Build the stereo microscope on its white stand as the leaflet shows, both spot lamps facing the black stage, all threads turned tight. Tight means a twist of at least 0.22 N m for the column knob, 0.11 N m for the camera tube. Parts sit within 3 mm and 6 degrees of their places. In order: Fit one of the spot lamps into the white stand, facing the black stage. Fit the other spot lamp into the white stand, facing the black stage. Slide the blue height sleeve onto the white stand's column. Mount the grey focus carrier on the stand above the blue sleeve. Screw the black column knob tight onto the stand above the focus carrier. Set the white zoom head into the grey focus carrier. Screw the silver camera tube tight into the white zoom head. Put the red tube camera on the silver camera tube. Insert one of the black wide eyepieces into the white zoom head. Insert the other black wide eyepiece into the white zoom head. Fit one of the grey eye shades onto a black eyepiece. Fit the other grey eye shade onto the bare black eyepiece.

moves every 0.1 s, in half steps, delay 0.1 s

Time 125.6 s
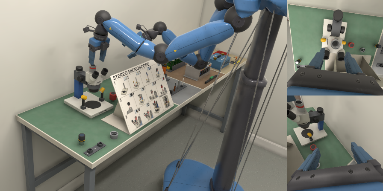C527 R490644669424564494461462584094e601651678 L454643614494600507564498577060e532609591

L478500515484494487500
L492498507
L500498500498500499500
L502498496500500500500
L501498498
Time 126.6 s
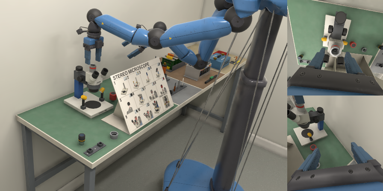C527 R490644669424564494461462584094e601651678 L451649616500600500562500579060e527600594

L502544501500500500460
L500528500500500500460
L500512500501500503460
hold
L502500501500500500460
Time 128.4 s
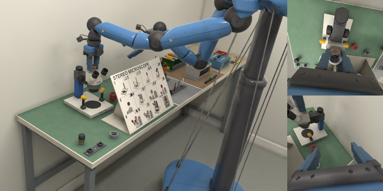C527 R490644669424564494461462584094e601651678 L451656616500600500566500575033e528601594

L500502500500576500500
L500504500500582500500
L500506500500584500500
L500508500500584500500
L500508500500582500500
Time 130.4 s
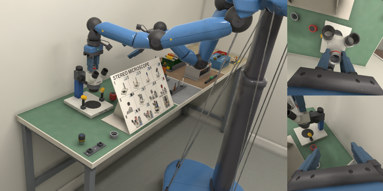C527 R490644669424564494461462584094e601651678 L451656616500600500432500427033e528601594

L499504502500584500500
L499504502500584500500
L499504502500584500500
L499504502500584500500
L499506502500582500500
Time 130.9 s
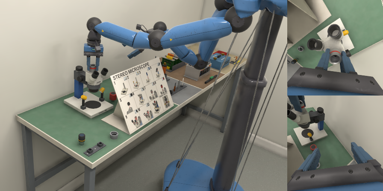C527 R490644669424564494461462584094e601651678 L451656616500600500400500498033e528601594

L501506503500582500500
L501504503500584500500
L501506503500584500500
L501506503500582500500
L501504503500584500500
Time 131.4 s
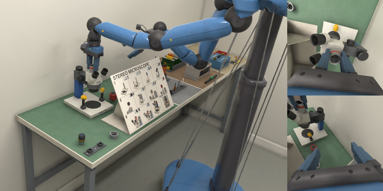C527 R490644669424564494461462584094e601651678 L451656616500600500428500570033e528601594

L501504503500584500500
L501504503500584500500
L501506503500584500500
L502506501500564500500
L502506501500530500500
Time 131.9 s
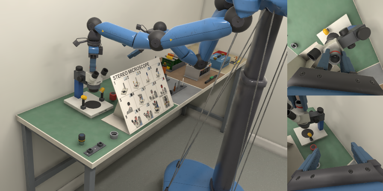C527 R490644669424564494461462584094e601651678 L451656616500600500495500600033e528601594

hold
hold
L500500500500500500500
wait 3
L500500500500500500510
hold
hold
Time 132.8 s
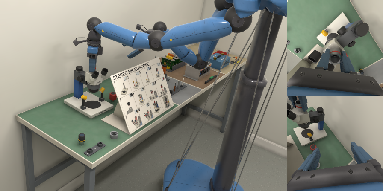C527 R490644669424564494461462584094e601651678 L451656616500600500498500600033e528601594

hold
L500500500500496500500
L502500501500462500500
L502500501500418500500
L502502501500396500500
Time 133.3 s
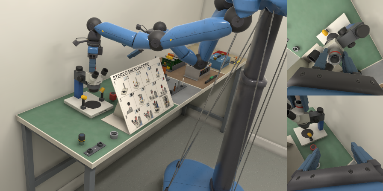C527 R490644669424564494461462584094e601651678 L451656616500600500477500597043e528601594

L502500501500392500500
L500500500500392500500
L501500498500392500500
L501498498500392500500
L500498500500390500500
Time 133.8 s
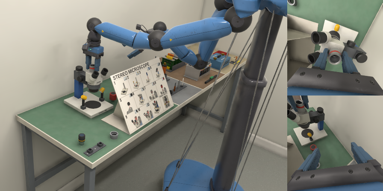C527 R490644669424564494461462584094e601651678 L451656616500600500405500530043e528601594

L500500500500390500500
L502500501500392500500
L502498501500392500500
L500498500500392500500
L500500500500392500500
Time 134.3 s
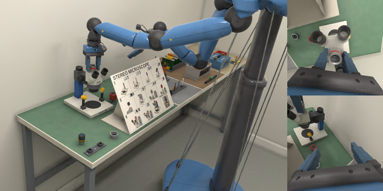C527 R490644669424564494461462584094e601651678 L451656616500600500426500433043e528601595

L500500500500392500500
L500498500500392500500
L500498500500390500500
L501500498500390500500
L500500500500392500500
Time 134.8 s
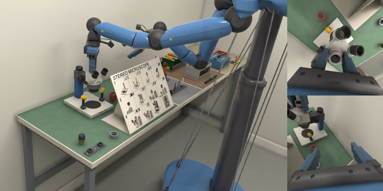C527 R490644669424564494461462584094e601651678 L451656616501600500521500402043e528600594

L502500501500392500500
L502498501499392502500
L500500500499392502500
L500498500502394501460
L500498500502428501460
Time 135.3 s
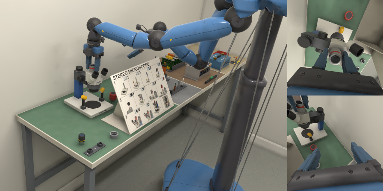C527 R490644669424564494461462584094e601651678 L451656616500600500595500467043e528601594

L501500498500472500460
hold
hold
L500500500500500500467
L500500500500504500500
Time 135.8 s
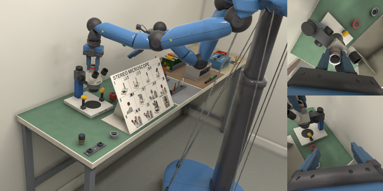C527 R490644669424564494461462584094e601651678 L451656616500600500599500489033e528601594

L500500500500538500500
L500500500500580500500
L500500500500602500500
L500500500500608500500
L500500500500610500500
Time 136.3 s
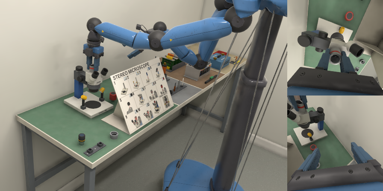C527 R490644669424564494461462584094e601651678 L451656616500600500575500434033e528601594

L500500500500610500500
L500500500500608500500
L500500500500608500500
L500500500500608500500
L500500500500610500500
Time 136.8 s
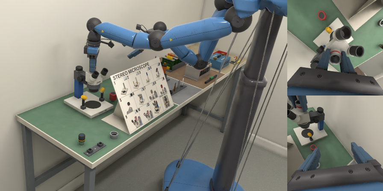C527 R490644669424564494461462584094e601651678 L451656616500600500481500402033e528601594

L500500500500610500500
L500500500500608500500
L500500500500608500500
L500500500500608500500
L500500500500610500500
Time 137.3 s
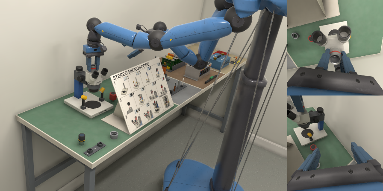C527 R490644669424564494461462584094e601651678 L451656616500600500406500467033e528601594

L500500500500610500500
L500500500500608500500
L500500500500608500500
L500500500500608500500
L500500500500608500500
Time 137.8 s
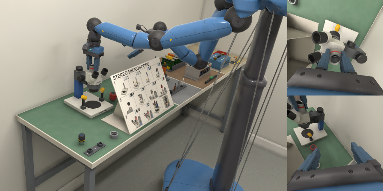C527 R490644669424564494461462584094e601651678 L451656616500600500424500565033e528601594

L500500500500610500500
L500500500500606500500
L500500500500572500500
hold
L500500500500504500500
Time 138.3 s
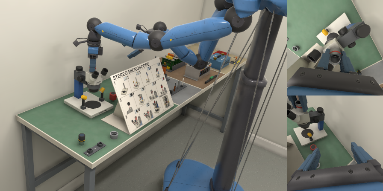C527 R490644669424564494461462584094e601651678 L451656616500600500497500600033e528601594

hold
hold
hold
hold
L500502500
hold
hold
L500502500500500500510
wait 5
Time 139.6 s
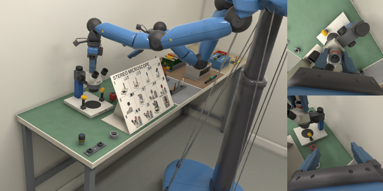C527 R490644669424564494461462584094e601651678 L451657616500600500498500600043e528601594

L502498501500484500500
L502498501500440500500
L500498500500406500500
L500500500500394500500
L500500500500392500500
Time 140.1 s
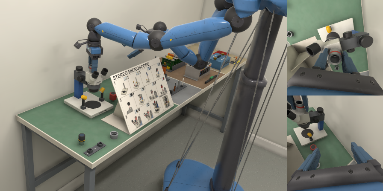C527 R490644669424564494461462584094e601651678 L451657616500600500441500580043e528601594

L500500500500392500500
L500498500500390500500
L500498500500390500500
L501498498500392500500
L503498499500392500500
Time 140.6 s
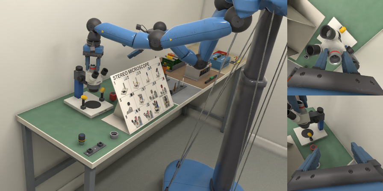C527 R490644669424564494461462584094e601651678 L451657616500600500401500489043e528601594

L502500501500392500500
L500500500500392500500
L500500500500392500500
L500500500500392500500
L500500500500390500500
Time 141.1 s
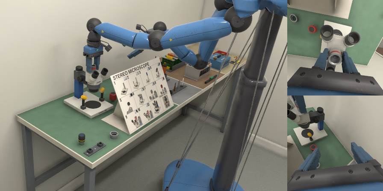C527 R490644669424564494461462584094e601651678 L451657616500600500459500409043e528601594

L500498500500392500500
L502498501500392500500
L502498501500392500500
L500500500500392500500
L500500500500392500500
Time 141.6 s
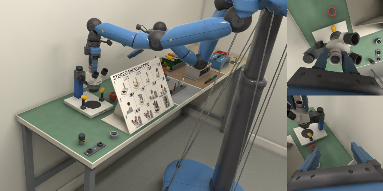C527 R490644669424564494461462584094e601651678 L451657616500600500558500418043e528601594

L500498500500392500500
L500498500500390500500
L500500500500408500460
L501500498500452500460
L501498498500486500460
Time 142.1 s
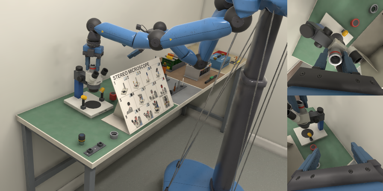C527 R490644669424564494461462584094e601651678 L451657616501600500599499488043e528601594

hold
L500500500500500500460
hold
L500500500500518500500
L500500500500560500500
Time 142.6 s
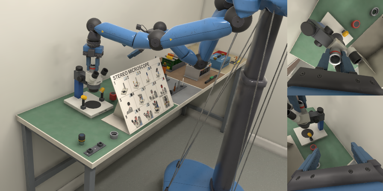C527 R490644669424564494461462584094e601651678 L451657616501600500599499484033e528600594

L500500500500596500500
L500500500500608500500
L500500500500608500500
L500500500500608500500
L502500501500610500500
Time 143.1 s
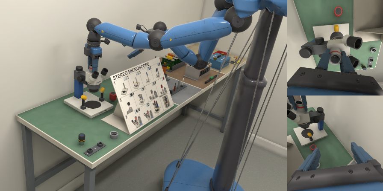C527 R490644669424564494461462584094e601651678 L451657616500600500541500409033e528601594

L502500501500608500500
L500500500500608500500
L500500500500610500500
L500500500500610500500
L500500500500608500500
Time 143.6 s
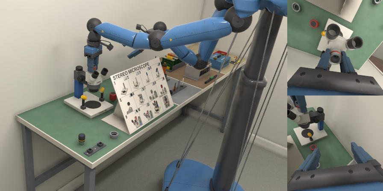C527 R490644669424564494461462584094e601651678 L451657616500600500442500419033e528601594

L500500500500608500500
L500500500500608500500
L500500500500608500500
L500500500500610500500
L500500500500610500500
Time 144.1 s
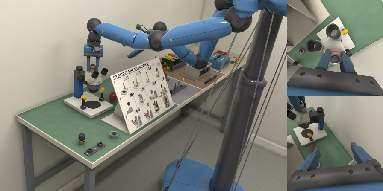C527 R490644669424564494461462584094e601651678 L451657616500600500400500509033e528601594

L500500500500608500500
L500500500500608500500
L500500500500608500500
L500500500500608500500
L500500500500610500500
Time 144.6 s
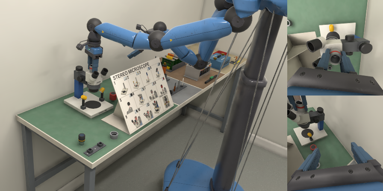C527 R490644669424564494461462584094e601651678 L451657616500600500457500590033e528601594

L500500500500592500500
L500500500500548500500
hold
hold
L500500500500500500510
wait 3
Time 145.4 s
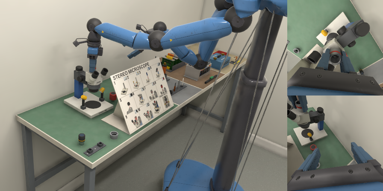C527 R490644669424564494461462584094e601651678 L451657616500600500498500600033e528601594

hold
hold
L500498500500498500500
L500498500500464500500
L502500501500418500500
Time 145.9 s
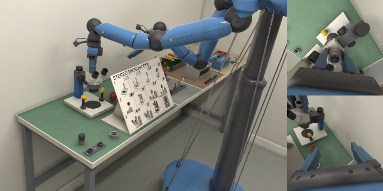C527 R490644669424564494461462584094e601651678 L451657616500600500493500600043e528601594

L502500501500396500500
L500500500500392500500
L500498500500392500500
L501498498498392499500
L501500498498392499500
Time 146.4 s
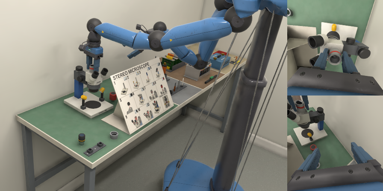C527 R490644669424564494461462584094e601651678 L451657616500600500413500550043e528601594

L500500500500392500500
L502498501500392500500
L500498500500392500500
L500500500500392500500
L500498500500390500500
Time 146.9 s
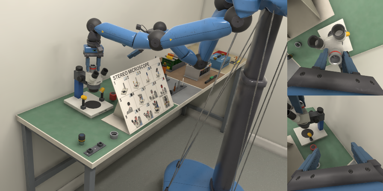C527 R490644669424564494461462584094e601651678 L451657616500600500413500451043e528600594

L502498501500390500500
L502500501500392500500
L500500500500392500500
L500498500500392500500
L500498500500392500500
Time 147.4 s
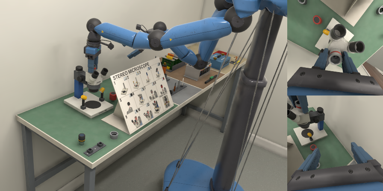C527 R490644669424564494461462584094e601651678 L451657616501600500499500400043e528600594

L500500500500392500500
L500500500499390502500
L501500498500392500500
L503500499500392500500
L500498500500394500484
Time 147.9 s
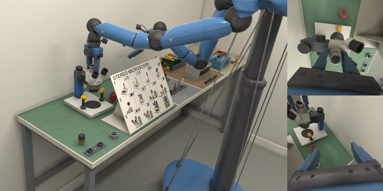C527 R490644669424564494461462584094e601651678 L451657616501600500586500448043e528601594

L500498500500428500500
L500498500500472500500
hold
hold
hold
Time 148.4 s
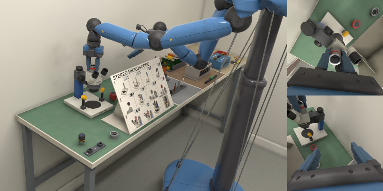C527 R490644669424564494461462584094e601651678 L451657616500600500599500489034e528601594

L500500500500504500491
L500500500500540500500
L500500500500584500500
L500500500500604500500
L500500500500610500500
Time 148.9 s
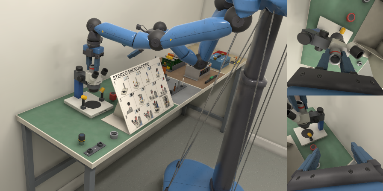C527 R490644669424564494461462584094e601651678 L451657616500600500581500441034e528601594

L500500500500610500500
L500500500500610500500
L500500500500612500500
L500500500500610500500
L500500500500610500500
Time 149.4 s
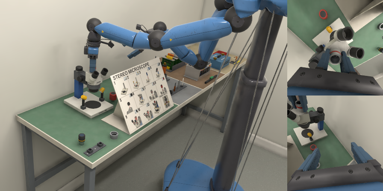C527 R490644669424564494461462584094e601651678 L451657616500600500488500401034e528601594

L500500500500610500500
L500500500500610500500
L500500500500612500500
L500500500500610500500
L500500500500610500500
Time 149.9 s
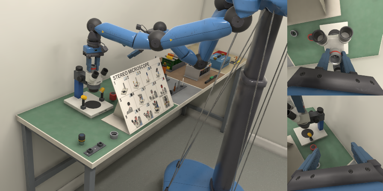C527 R490644669424564494461462584094e601651678 L451657616500600500408500462034e528601594

L500500500500610500500
L500500500500610500500
L500500500500610500500
L500500500498610499500
L500500500498596499500
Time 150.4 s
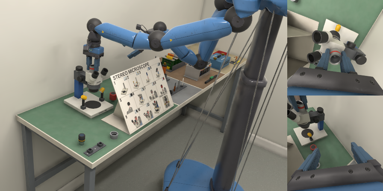C527 R490644669424564494461462584094e601651678 L451657616500600500421500562034e528601594

L502500501500578500500
L502500501500570500500
L500500500500568500500
L499500502500568500500
L499500502500566500500
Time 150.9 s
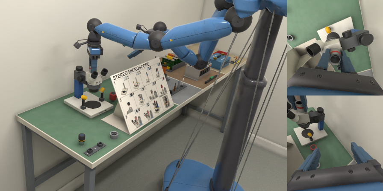C527 R490644669424564494461462584094e601651678 L451657616500600500478500598033e528601594

L501500503500544500500
L499500502500518500500
hold
hold
L499500502500498500500
L500500500500492500500
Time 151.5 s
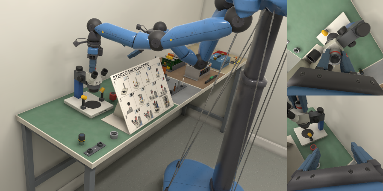C527 R490644669424564494461462584094e601651678 L451657616500600500497500600033e528601594

L500500500500488500500
L500500500500488500500
L500500500500492500500
hold
hold
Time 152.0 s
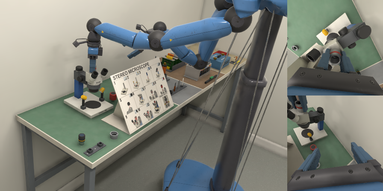C527 R490644669424564494461462584094e601651678 L451657616500600500490500599033e528601594

L498500499500490500500
L498500499500484500500
L498500499500488500500
L498500499500496500504
hold
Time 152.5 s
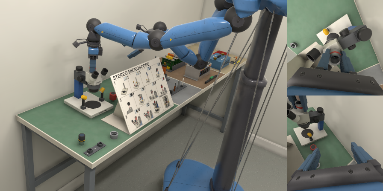C527 R490644669424564494461462584094e601651678 L451657616500600500482500598033e528600594

hold
hold
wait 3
L501500498500500500514
hold
L500500500
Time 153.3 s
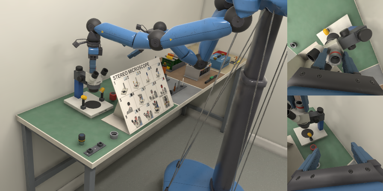C527 R490644669424564494461462584094e601651678 L451657616500600500482500598047e528601594

hold
R498516492496492498500 L500482500
R491548479491478495500 L501454498499500502500
R489564474489472492474 L501446489501498507500
R491558475489476492500 L505462473504494518500
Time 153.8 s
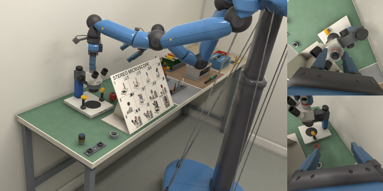C527 R488653666428567480449469580094e601651679 L451649615497600500482499598047e528602594

R492548477489478494500 L509476462505490525500
R493546478491478495500 L510478456504490527500
R493548478489478494500 L510476456505490528500
R492562473489472492500 L513474441508486536500
R488578468485466490500 L516472424508484545500
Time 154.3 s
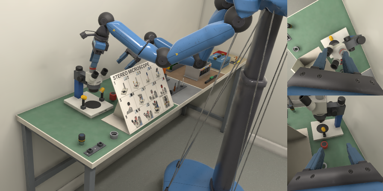C527 R485668659440568458430480569068e598650680 L453642602469595504473487595047e541623585

R488584464483462489500 L520470413508482549500
R489584465483462489500 L521468411509482550500
R489586465483462489500 L521466409509482550500
R491572470487466491500 L518468424508484545500
R493556478490474493500 L513476441504488534500
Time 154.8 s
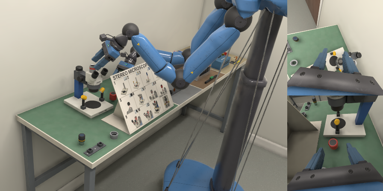C527 R482691649467564430409497541068e581644683 L459633579429571503469465589047e563641574

R499532490496486495500 L507486465503492520500
R501512498498496499500
R502502501
hold
hold
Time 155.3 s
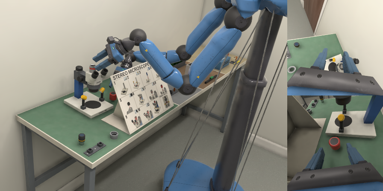C527 R482695648472562427407500536068e576642683 L460631575423564501469461587047e567643573

hold
R495514484
R490528468501500498500
R487532461
R486530463
R488526467
